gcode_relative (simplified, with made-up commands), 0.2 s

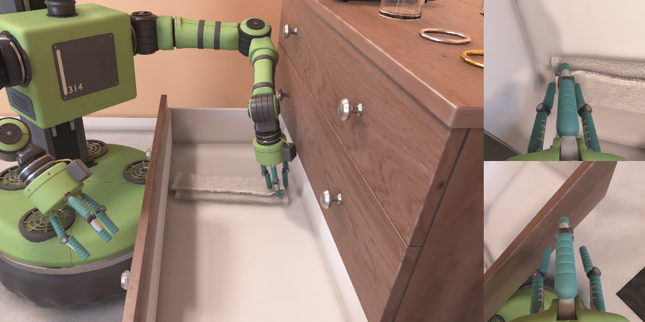R 469 -226 454, 72 19 -67, 38 -91 16, 62. L 523 259 346, 18 16 -97, -37 -90 -22, 36. Camera 979 -500 961, -52 68 -53, 77 63 6

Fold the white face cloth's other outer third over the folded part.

T2 G91 G1 X-2.4 Y-4.2 Z11.7 A-0.1 B0.4 C-0.1 S36.5
